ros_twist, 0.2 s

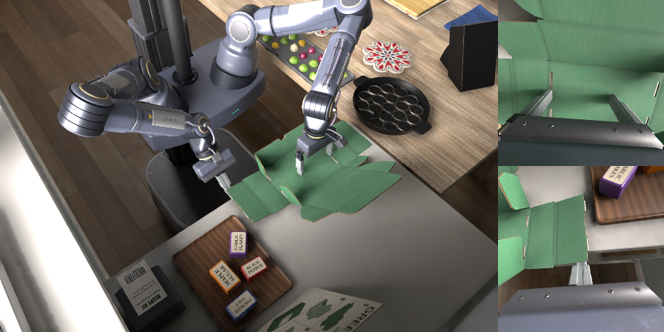R 409 -135 8, 54 8 -84, 2 -100 -8, 0. L 492 131 16, 12 0 -99, 0 -100 0, 109. Base. Camera 957 -466 1034, -46 34 -82, 61 79 -1

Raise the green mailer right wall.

right_twist: {linear: {x: 0.005, y: 0.016, z: 0.102}, angular: {x: 0.48, y: 0.40, z: 0.19}}
right_gripper: {position: 0.000}
left_twist: {linear: {x: -0.002, y: -0.001, z: 0.001}, angular: {x: 0.00, y: 0.00, z: 0.00}}
left_gripper: {position: 0.110}
cmd_vel: {linear: {x: 0.000, y: 0.000}, angular: {z: 0.00}}
